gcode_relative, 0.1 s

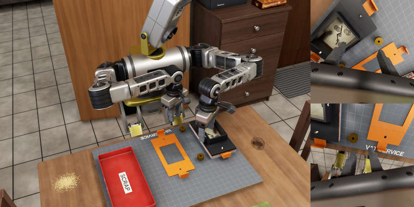R 301 -2 97, 0 0 -100, 45 -90 0, 29. L 454 71 113, 0 0 -100, 64 -77 0, 75. Base. Camera 1303 -369 968, -77 22 -60, 31 95 -5

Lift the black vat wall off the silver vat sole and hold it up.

T1 G91 G1 X-2.4 Y-4.5 Z1.4 A-0.2 B-0.1 C-2.5 S27.3
T2 G91 G1 X-5.9 Y5.8 Z0.4 A0.0 B0.0 C-3.9 S77.7
